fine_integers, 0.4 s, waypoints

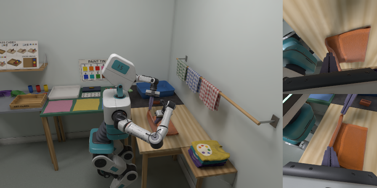R 356 -124 115, -24 47 -85, 96 23 -14, 2. L 354 102 115, -24 -47 -85, 96 -24 -14, 2. Base. Camera -34 -1416 1024, 18 88 -44, 98 -18 2
35635,-12426,11464,-16567,-20218,-3062,241,35399,10232,11519,21878,17869,-7417,234,0,0,0

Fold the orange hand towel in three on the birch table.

41684,-12476,11778,-18351,-18504,-2797,0,41380,10294,11894,20162,19884,-7516,33,5,1,0
